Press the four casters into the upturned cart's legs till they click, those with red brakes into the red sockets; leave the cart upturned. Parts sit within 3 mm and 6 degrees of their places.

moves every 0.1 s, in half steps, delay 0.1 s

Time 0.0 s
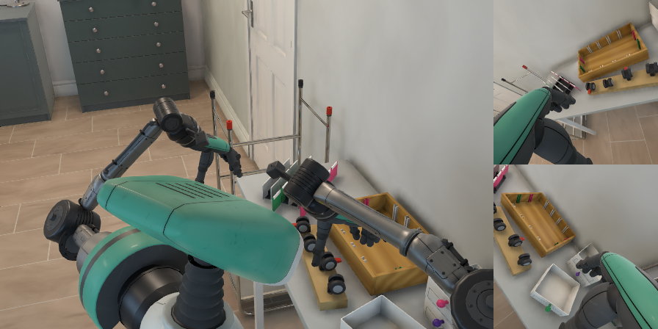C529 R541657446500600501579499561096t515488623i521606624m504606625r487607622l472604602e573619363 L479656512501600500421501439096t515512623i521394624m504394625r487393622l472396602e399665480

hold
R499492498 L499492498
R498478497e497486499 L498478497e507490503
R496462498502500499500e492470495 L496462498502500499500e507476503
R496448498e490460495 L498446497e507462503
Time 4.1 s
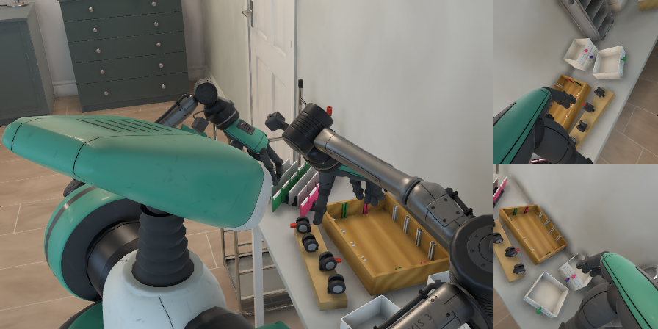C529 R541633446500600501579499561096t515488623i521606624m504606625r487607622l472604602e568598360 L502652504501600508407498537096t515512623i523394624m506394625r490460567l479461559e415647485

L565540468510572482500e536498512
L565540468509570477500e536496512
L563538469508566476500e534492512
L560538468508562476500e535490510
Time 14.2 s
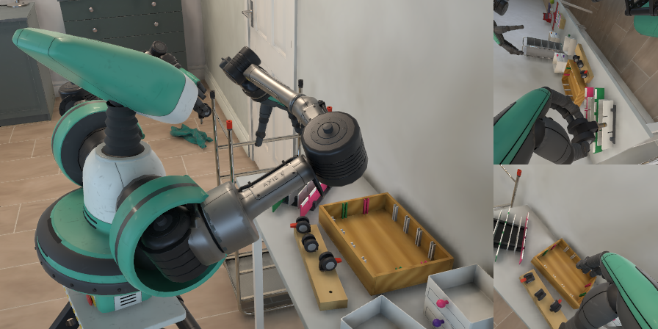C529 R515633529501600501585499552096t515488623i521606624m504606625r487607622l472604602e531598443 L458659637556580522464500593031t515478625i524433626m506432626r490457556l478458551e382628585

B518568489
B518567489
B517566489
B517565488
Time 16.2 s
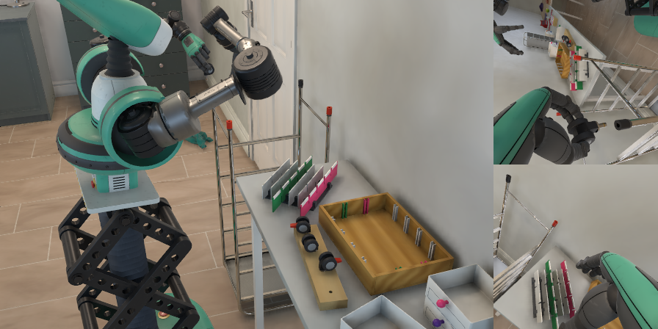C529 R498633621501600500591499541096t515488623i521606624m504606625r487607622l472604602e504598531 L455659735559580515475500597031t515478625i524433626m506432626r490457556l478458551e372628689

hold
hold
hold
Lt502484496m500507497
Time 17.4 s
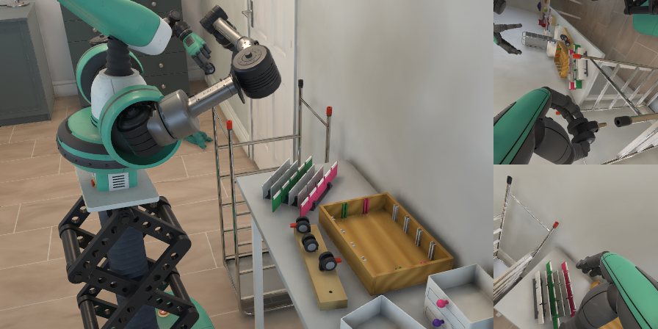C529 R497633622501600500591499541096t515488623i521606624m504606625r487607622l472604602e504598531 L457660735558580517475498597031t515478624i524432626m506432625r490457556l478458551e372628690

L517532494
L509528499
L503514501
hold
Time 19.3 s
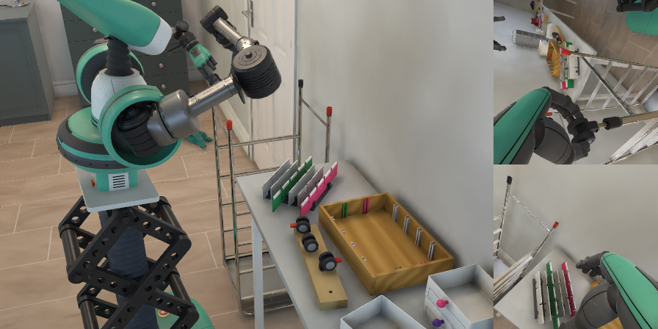C529 R497633622501600500591499541096t515488623i521606624m504606625r487607622l472604602e504598531 L460671734556581518476495597031t515478624i524432626m506432625r490457556l478458551e374630690

L499508498
L500506500
hold
hold
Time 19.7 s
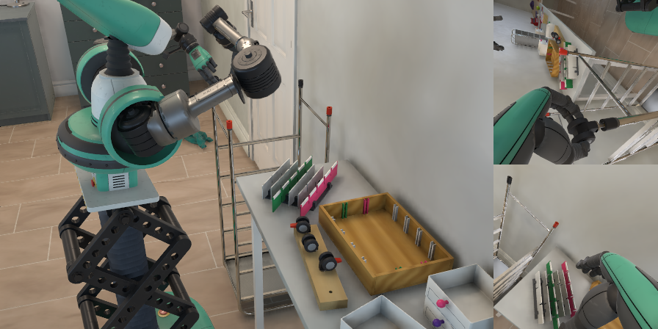C529 R497633622501600500591499541096t515488623i521606624m504606625r487607622l472604602e504598531 L460672734556581518476495597031t515478624i524432626m506432625r490457556l478458551e374630690

hold
Li498509497m500506498
hold
L499498498
hold
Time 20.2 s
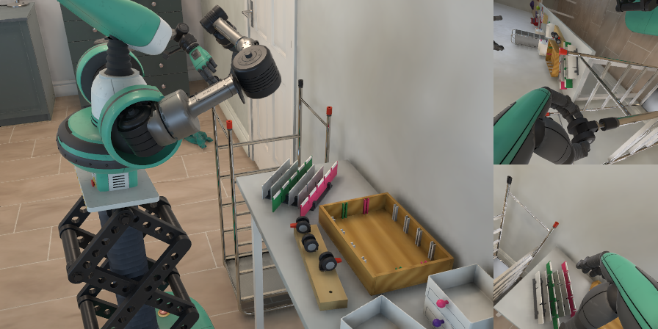C529 R497633622501600500591499541096t515488623i521606624m504606625r487607622l472604602e504598531 L460672734556581518476495597031t515478624i523432625m507432625r490457556l478458551e374630690

hold
hold
L500506500t502473492i499515496m500511496r500501501l501500501
L499516498t504459484i498522493m499518492
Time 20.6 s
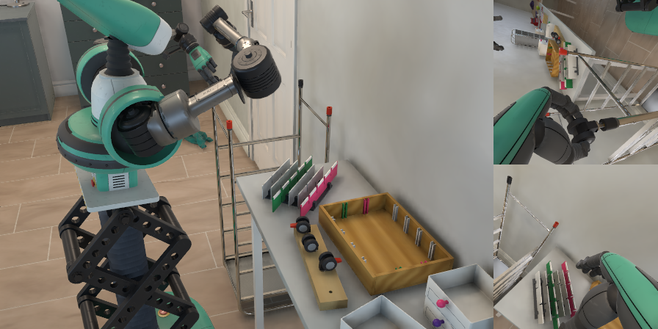C529 R497633622501600500591499541096t515488623i521606624m504606625r487607622l472604602e504598531 L460673734556581518476495597030t515478624i523433625m507433625r490457556l478458551e374630690

L499520498t505455480i497524491m499521491
L499520498t505455479i496525490m498522490r500499500
L497520499r500499499l500500499
L496524498t506455479
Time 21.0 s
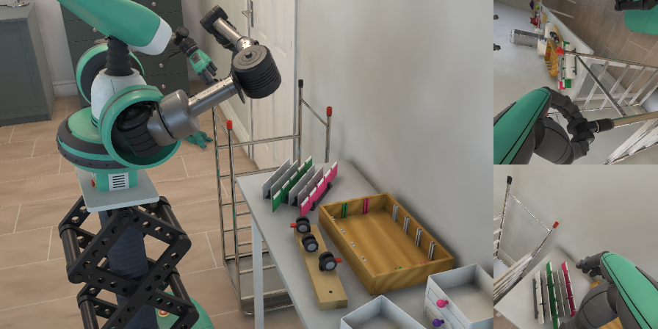C529 R497633622501600501591499541096t515488623i521606624m504606625r487607622l472604602e504598531 L460676734557580518476495597029t513477624i521433625m506433625r490457557l478458551e374631690

L497528499
L497530499
L498530501
hold
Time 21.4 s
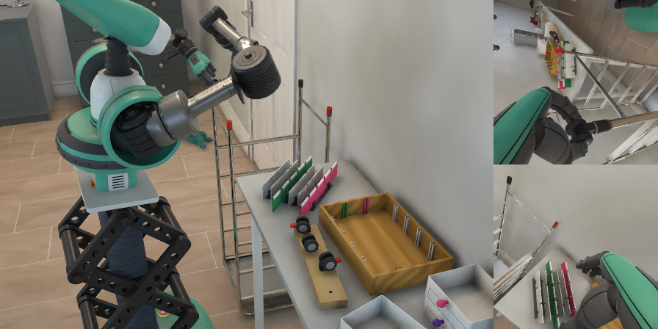C529 R497633621501600501591499541096t515488623i521606624m504606625r487607622l472604602e504598531 L460677734558580519475495597029t511478624i520434625m505434624r490457556l478458551e373631690

hold
L501522502i500523492
L501514502
L504508502
L504502502
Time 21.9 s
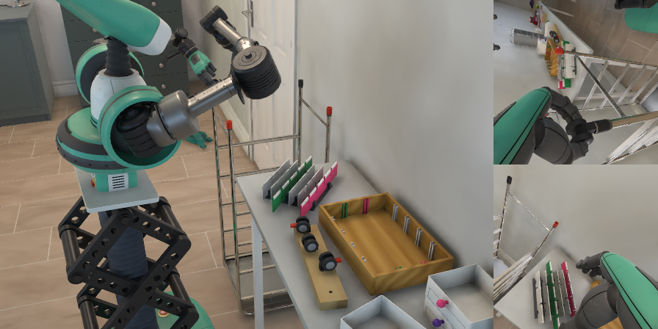C529 R497633621501600501591499541096t515488623i521606624m504606625r487607622l472604602e504598531 L460676734557580518476495597029t513477624i521434625m505434624r490457556l478458551e374631690

L504498502
L506496501
hold
L503496501500500500500
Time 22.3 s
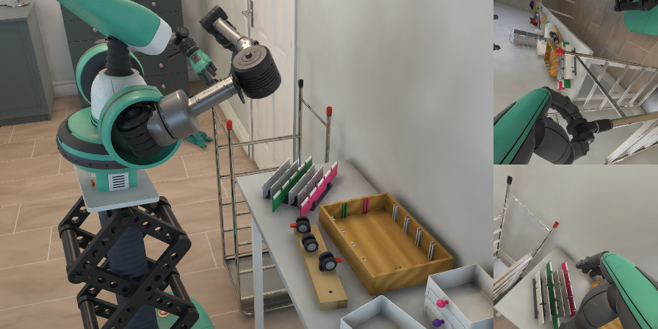C529 R497633622501600500591499541096t515488623i521606624m504606625r487607622l472604602e504598531 L460676734556581518476495597029t514477624i522433625m506433625r490457556l478458551e374631690

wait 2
L502498499t502475493i500513496m500511496
L502500499t499500500i499500500m500501500
Lt500501500i499499500m500499500
Lt500501500i499498500m500498500
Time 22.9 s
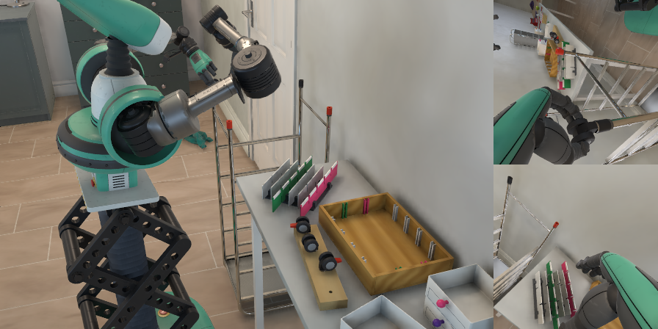C529 R497633622501600500591499541096t515488623i521606624m504606625r487607622l472604602e503598531 L460676734556581517476495597032t514480625i522432625m506433625r490457556l478458551e375631690

Lt500500499i500498500m500498500
Lt500501499i500497500m500497500
Lt500506499i501492500m500492500r500502503l500501503
Lt500511500i501487500m500487500r500503504
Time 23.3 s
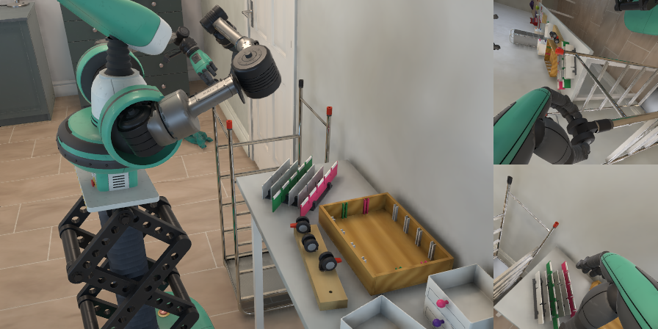C529 R497633622501600500591499541096t515488623i521606624m504606625r487607622l472604602e504598531 L460676734556581518476495597037t514481624i522429626m506429625r490457556l478458551e375631690

Lt501511500i501487500m500486500r500502506l501502506
Lt501506501i501492500m500492500l500501503
Ll500500503
Lr500500502l500500502
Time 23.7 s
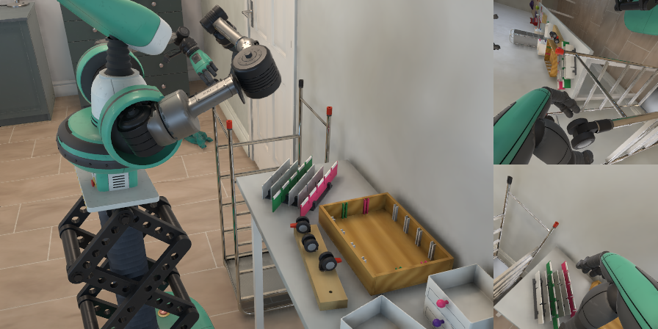C529 R497633622501600500591499541096t515488623i521606624m504606625r487607622l472604602e504598531 L460676734556581518476495597062t515492624i523415626m506415625r490460562l478460557e375631690

L497492499r500500502
L493478497r500500502l501500501
L489460490r500500502l501500501
L485446476
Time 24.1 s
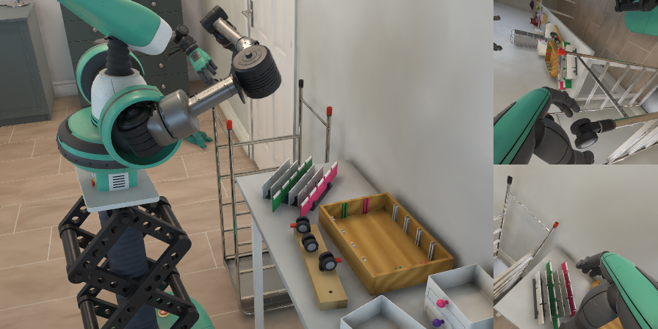C529 R497633622501600500591499541096t515488623i521606624m504606625r487607622l472604602e504598531 L459672733556581518476495597062t515492625i523415626m506415625r490460565l479460558e373630690

L490452452500502500500
L504478414498504501500l500501501
L515502388497506499500
L519512375497506499500
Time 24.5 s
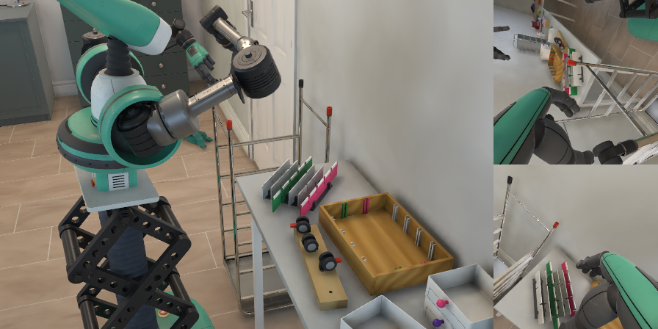C529 R497633622501600500591499541096t515488623i521606624m504606625r487607622l472604602e504598531 L460666717556581516478495598062t515492625i523415626m506415625r490460566l479461560e363622687

L523516373497506499500
L523518373497506499500
L522516372497506499500e482494490
L522516372497506499500
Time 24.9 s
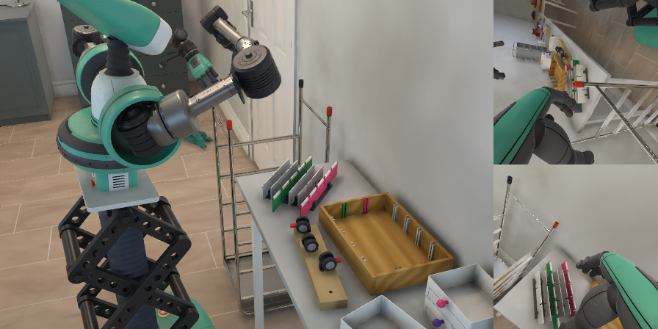C529 R497633622501600500591499541096t515488623i521606624m504606625r487607622l472604602e504598531 L464670690556582513482496598062t515492625i523415626m506415625r490460566l478461560e358618684

L524516372499506498500
L523518373499506498500
L523516373497506499500
L523516373497506499500
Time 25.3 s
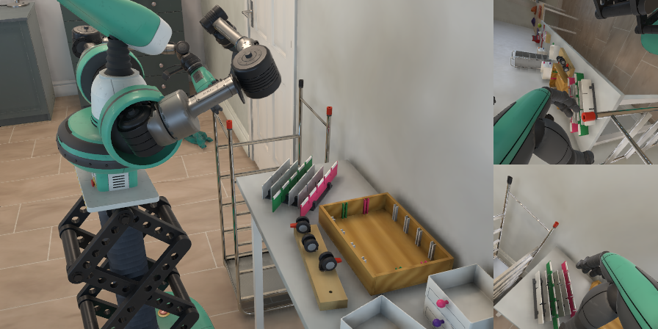C529 R497633622501600500591499541096t515488623i521606624m504606625r487607622l472604602e504598531 L469674663557582511486497599062t515492625i523415626m506415625r490460566l478461560e360619685

L526516374499506498500
L528516374499506498500
L530516373497506499500
L531516375497506499500
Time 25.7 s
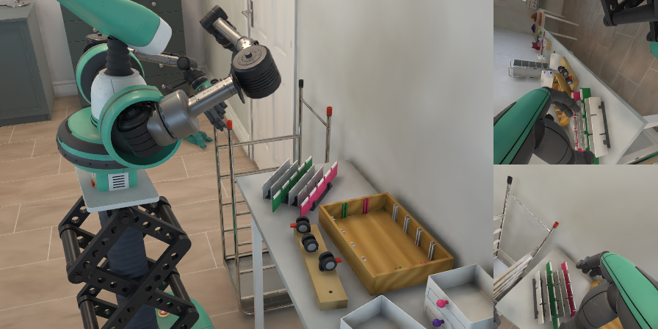C529 R497633622501600500591499541096t515488623i521606624m504606625r487607622l472604602e504598531 L475678636557582508490497599062t515492625i523415626m506415625r490460566l478461560e372631690

L535514377500506500500
L540514378500504500500e622584497
L544516381499504498500e627580479
L548516383499506498500e628576462
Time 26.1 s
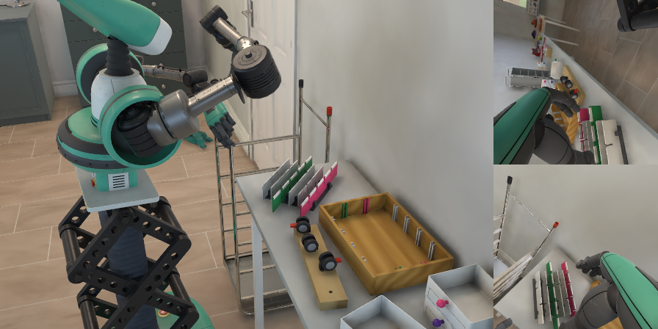C529 R497633622501600500591499541096t515488623i521606624m504606625r487607622l472604602e503598531 L484681610557582505494498600062t515492625i523415626m506415625r490460566l478461560e397649689

L554518384497506499500e627568446
L560518387498506501500
L566518393500506500500
L574516397499506498500
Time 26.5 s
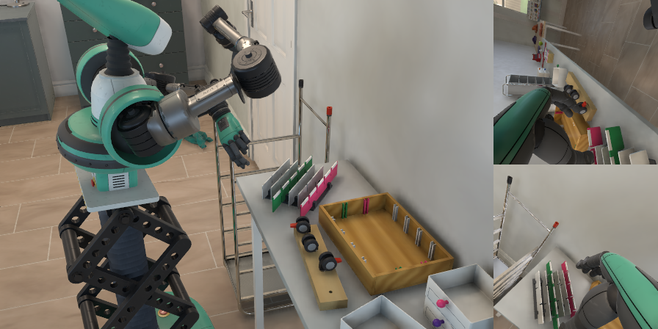C529 R497633622501600500591499541096t515488623i521606624m504606625r487607622l472604602e503598531 L497685586557582502498499600062t515492625i523415626m506415625r490460566l478461560e424661676

L582518402499504498500
L588518407500504500500
L591518412500506500500
L593522416499506498500
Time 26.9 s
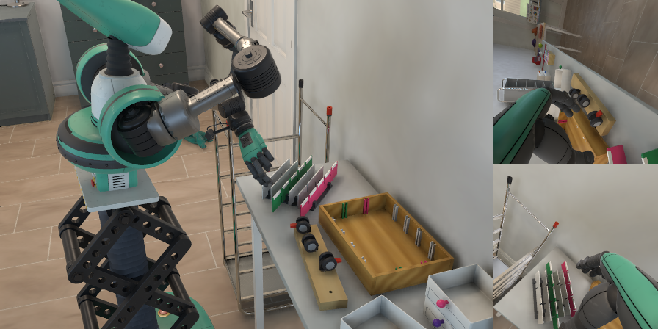C529 R497633622501600500591499541096t515488623i521606624m504606625r487607622l472604602e503598531 L515688565557582499502499600062t515492625i523415626m506415625r490460566l478461560e443664656

L587528425499504498500
L571538440499504498500
L552542459
L533542481
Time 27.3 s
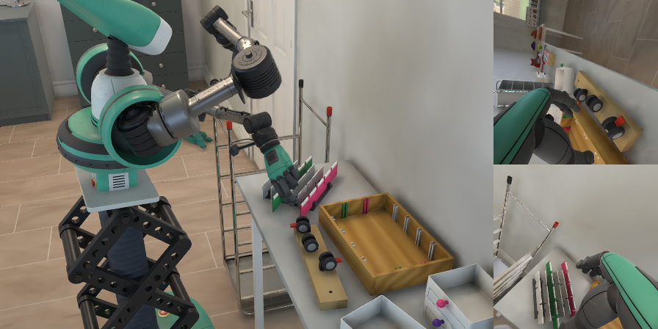C529 R497633622501600500591499541096t515488623i521606624m504606625r487607622l472604602e503598531 L530695551557582497505500600062t515492625i523415626m506415625r490460566l478461560e452663640

L517534496
hold
L503506505
hold
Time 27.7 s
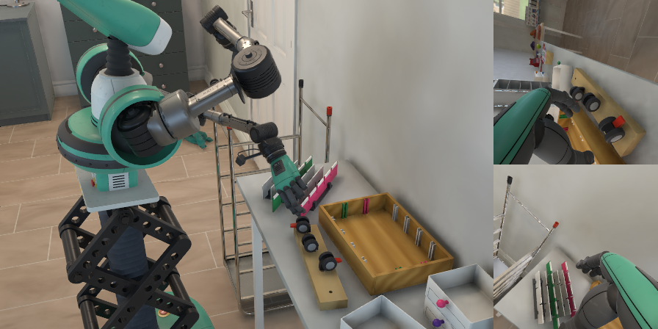C529 R497633622501600500591499541096t515488623i521606624m504606625r487607622l472604602e503598531 L532699550557582497505500600062t515492625i523415626m506415625r490460566l478461560e452664638

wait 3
L498500501
hold
hold
L503512501t500499500i500502500m500502500
L507526500t500496500i500504500m500505500
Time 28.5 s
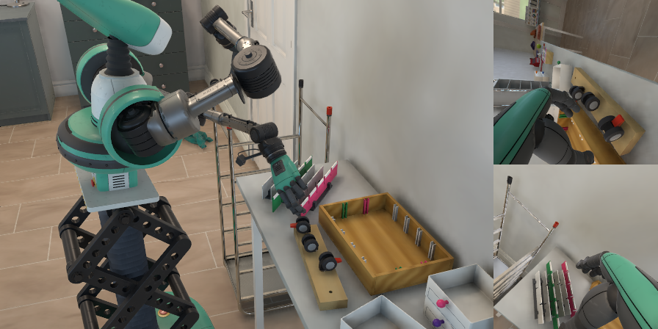C529 R497633622501600500591499541096t515488623i521606624m504606625r487607622l472604602e504598531 L532700550557582497505500600062t515492625i523415626m506415625r490460566l478461560e452665638

L509542499i500504500
L511550498t500496500i500505500m500505500e503502491
L511554498t500496500i500505500m500505500e507492493
L512550500500500500500t500496500i500505500m500505500e509488492
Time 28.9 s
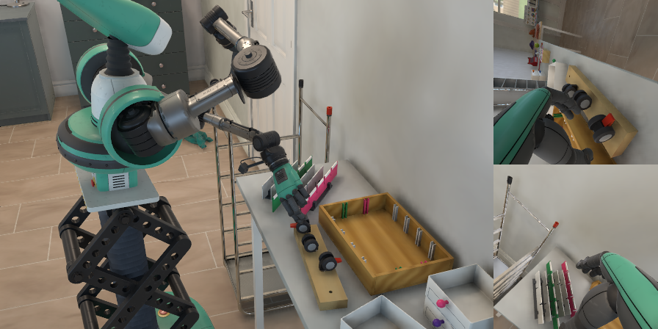C529 R497633622501600500591499541096t515488623i521606624m504606625r487607622l472604602e504598531 L534709550557582497505500600052t515488625i523421626m506421625r490460566l478461560e452665636

L509542499t500496500i500505500m500505500e509490492
L506532501t499496500i500505500m500505500e505496492
L503516501t499496500i500506500m500505500
L502504499t500495500i500506500m500505500
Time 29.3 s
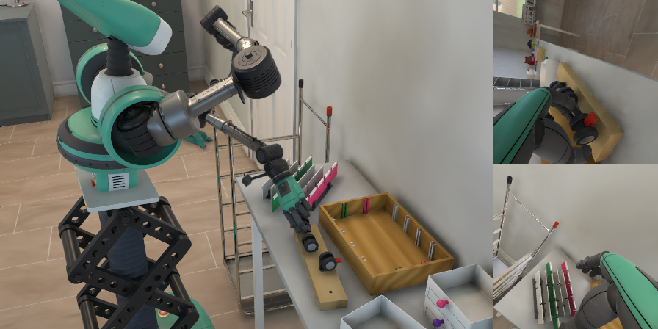C529 R497633622501600500591499541096t515488623i521606624m504606625r487607622l472604602e503598531 L536717550557582497505500600041t515483625i523427626m506428625r490460566l478461560e453664634

Lt500495500i500506500m500505500
Lt500495500i500506500m500505500
Lt500499500i500501500m500502500
Lt501493499i500503499l500500499
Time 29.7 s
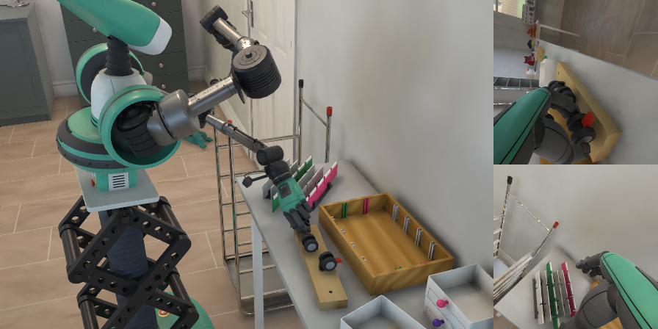C529 R497633622501600500591499541096t515488623i521606624m504606625r487607622l472604602e503598531 L536718550557582497505500600033t515480625i524433626m506433626r490460566l478461560e453664634

Lt501487497i500505498m500504498r500500497l501500498
Lt501483496i499508498m500506497l501499497
Lt501485497r500500497
Lt501485497i499509498m500508498r500500497l501500497
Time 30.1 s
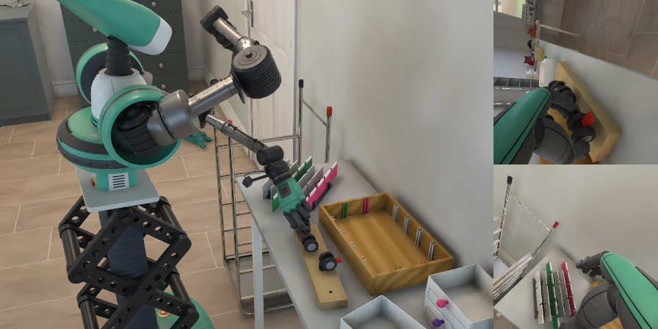C529 R497633622501600500591499541096t515488623i521606624m504606625r487607622l472604602e503598531 L536718550557582497505500600031t515478624i524433626m507432625r490460563l479460557e453664634

Lr500500497l500500498
Lr500500497l500500498
Lr500499497l500499498
L499498498
Lt502484497r500499498l500499498
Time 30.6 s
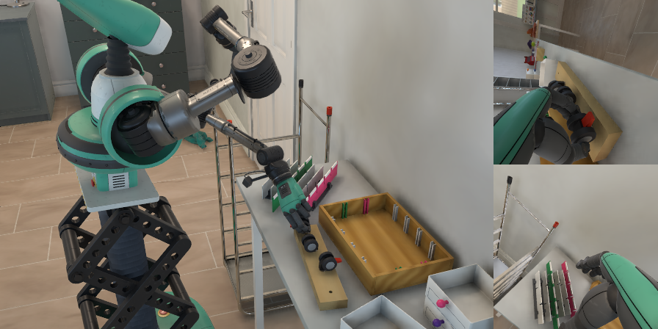C529 R497633622501600500591499541096t515488623i521606624m504606625r487607622l472604602e503598531 L536718550557582497505500600031t515479624i524433626m507433625r490459558l479460553e453664634

hold
hold
Lm499507497r500499499l500499499
Le492516495
Le485528491
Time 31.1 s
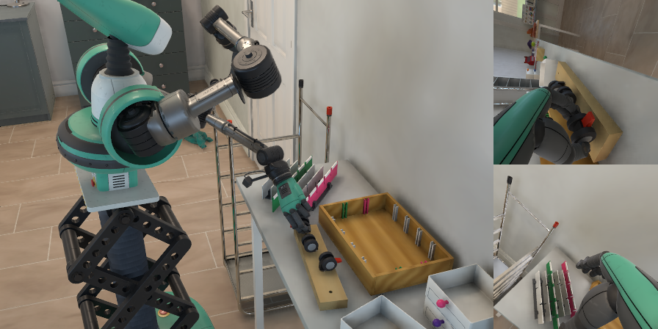C529 R497633622501600500591499541096t515488623i521606624m504606625r487607622l472604602e504598531 L536718550557582497505500600031t516479625i524433626m506433625r490458557l478458551e453665633

L497492499r499499499
L500476500e504492507
L501460502e516468518
L501450502e517462520
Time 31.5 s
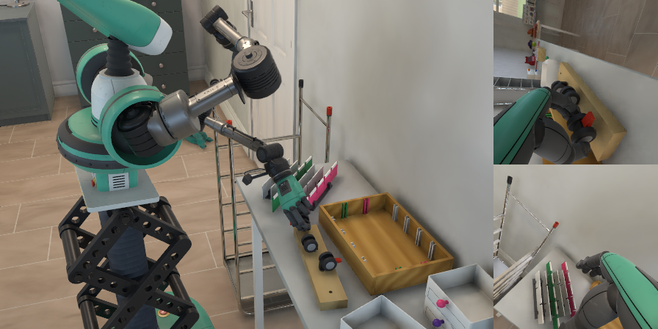C529 R497633622501600500591499541096t515488623i521606624m504606625r487607622l472604602e504598531 L536713550557582497505500600031t516479625i524433626m506433625r490457556l478458551e453665634

L507436507500498500500e515466519
L516424521500494500500e513466520
L536422541500490500500
L559434565498486501500
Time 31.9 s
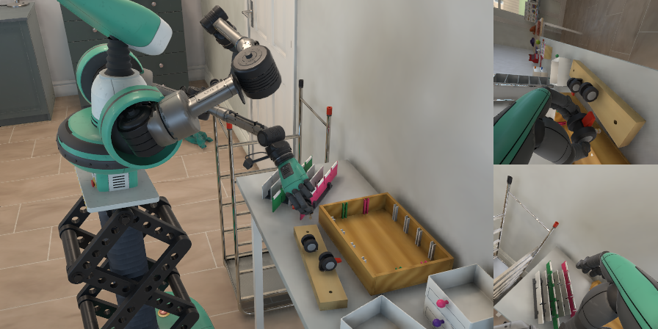C529 R497633622501600501591499541096t515488623i521606624m504606625r487607622l472604602e503598531 L540698554558582499501500600031t516479625i524433626m506433625r490457556l478458551e456657638

L572454585499482503500
L575466594501478502500
L575470597500478500500
L570470600500478500500
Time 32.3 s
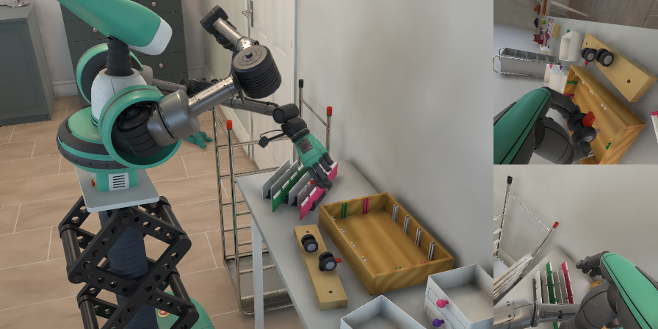C529 R497633622501600500591499541096t515488623i521606624m504606625r487607622l472604602e504598531 L555690574556583507486501599031t516479625i524433626m506433625r490457556l478458551e458652641

L562470603500476500500
L555468607500476500500
L547466610500476500500
L541464611500476500500e502484511
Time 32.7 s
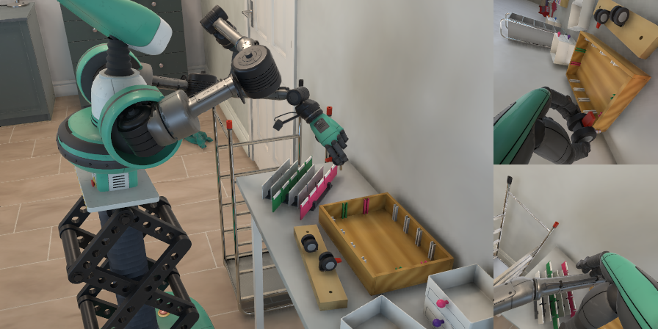C529 R497633622501600500591499541096t515488623i521606624m504606625r487607622l472604602e504598531 L567684597553583516470501595031t516479625i524433626m506433625r490457556l478458551e459647643

L533464614501476502500e499488510
L525464615501478502500e499480520
L517460618500478500500e495474529
L508460619500476500500e491474534
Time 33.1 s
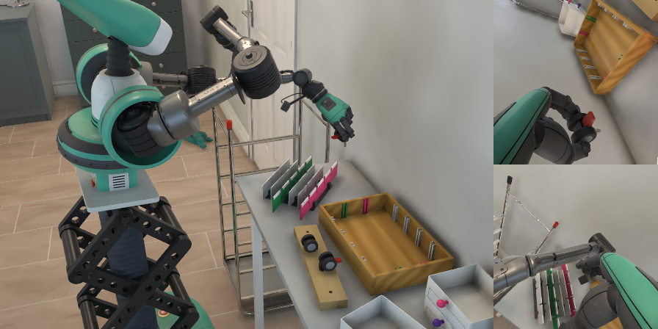C529 R497633622501600501591499541096t515488623i521606624m504606625r487607622l472604602e504598531 L572676622549584524454501589031t516479625i524433626m506433625r490457556l478458551e458643647

L501460619500476500500e488476536
L495460618501478502500e487478535
L491458618501478502500e488476536
L490458616501478502500e486474530
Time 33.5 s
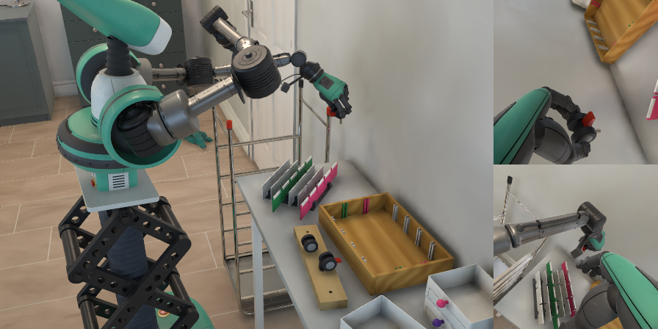C529 R497633622501600500591499541096t515488623i521606624m504606625r487607622l472604602e504598531 L571668648544584532440501580031t516479625i524433626m506433625r490457556l478458551e455638655

L489458619500478500500e490470525
L488460617500480500500
L490468609501480502500
L495486591501482502500
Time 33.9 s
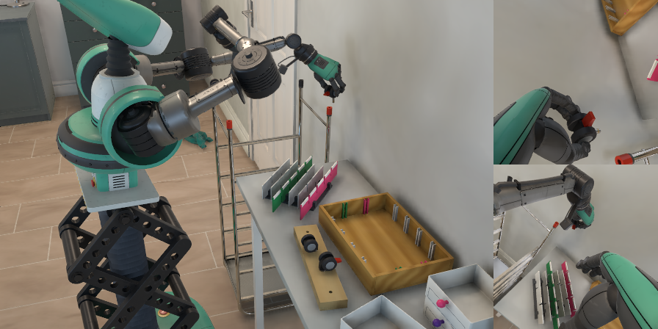C529 R497633622501600500591499541096t515488623i521606624m504606625r487607622l472604602e504598531 L569660673538585538429501570031t516479625i524433626m506433625r490457556l478458551e454631658

L500508567502488499500
L503524538502494499500
L504524514
L504512502
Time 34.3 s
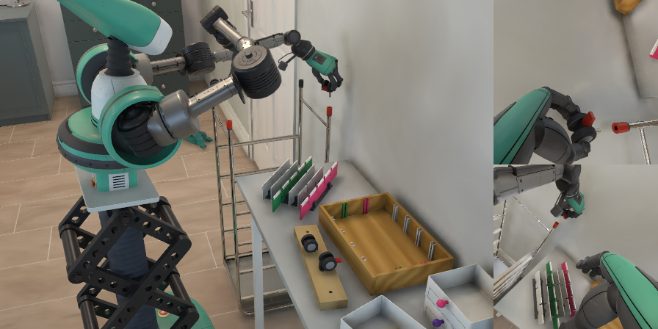C529 R497633622501600500591499541096t515488623i521606624m504606625r487607622l472604602e504598531 L569664682536585540425501566031t516479625i524433626m506433625r490457556l478458551e457628653

hold
hold
hold
L498502501
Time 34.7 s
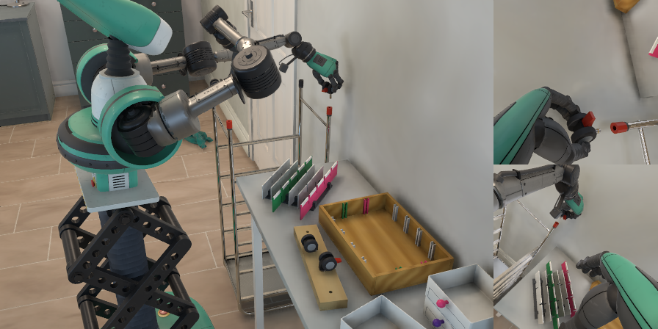C529 R497633622501600500591499541096t515488623i521606624m504606625r487607622l472604602e504598531 L569664682536584540425500566031t516479625i524433626m506433625r490457556l478458551e458627652

L498506501499498503500e503492486
L499508498e506492484
L498508494t500484496m500506498e499506503
L497508495e494518516
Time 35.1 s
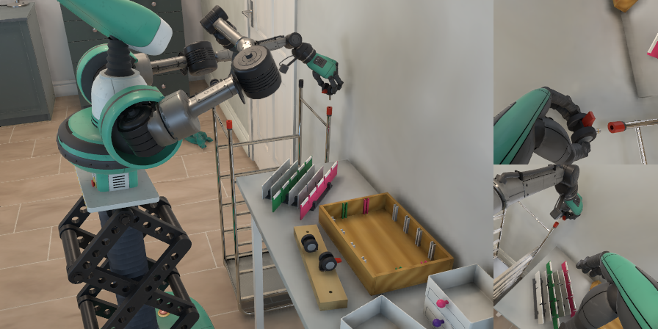C529 R497633622501600500591499541096t515488623i521606624m504606625r487607622l472604602e504598531 L569666682534585540424500565031t516479625i524433626m506433625r490457556l478458551e458627651

Le496510512
L498502501498500501500e498502501
L500498500e501498497
hold
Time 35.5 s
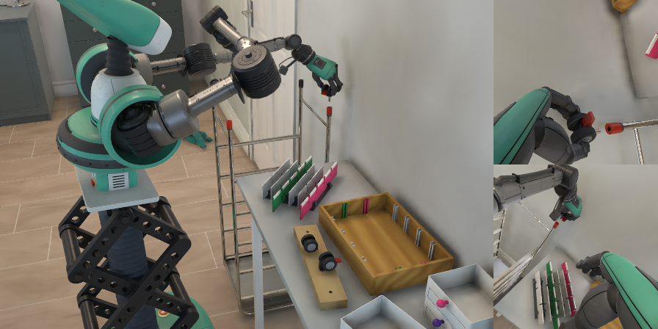C529 R497634622500600500591499541096t515488623i521606624m504606625r487607622l472604602e504598531 L569667682534585540424500565031t515479624i524433626m507433625r490457556l478458551e458628652

hold
hold
L497496499
L500492500
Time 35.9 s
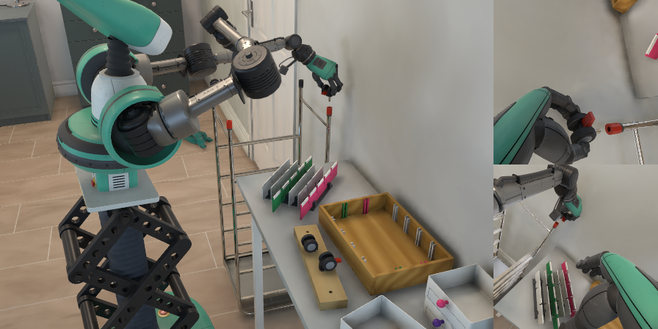C529 R497633622501600500591499541096t515488623i521606624m504606625r487607622l472604602e504598531 L568667682534585540424500565031t515479624i524433626m507433625r490457556l478458551e458628652

L500490500
L497492495
L490500495
L488502496498500501500
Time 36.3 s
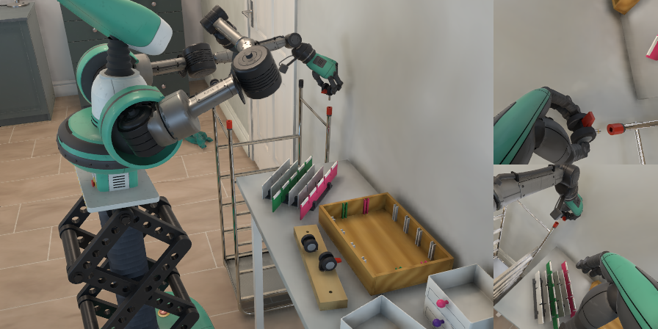C529 R497633622501600501591499541096t515488623i521606624m504606625r487607622l472604602e504598531 L568666681534585540424500565031t515479624i524433626m507433625r490457556l478458551e456630655

L488500496
L488500493497502499500
L488502493t502484497i498509498
L490500495497500499500
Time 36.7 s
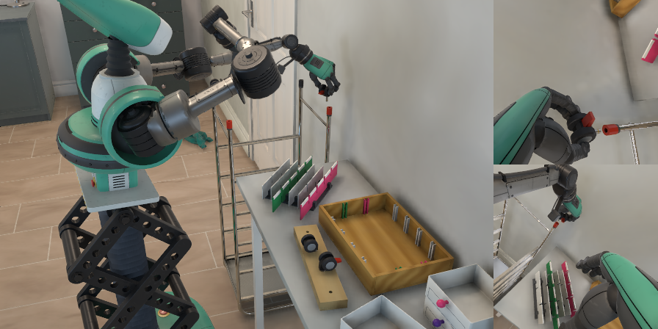C529 R497633622501600501591499541096t515488623i521606624m504606625r487607622l472604602e504598531 L566666680534586538425501566031t515479624i524433626m507433625r490457556l478458551e452634660

L491502497498500501500
L494504499
L499506498
L501508497
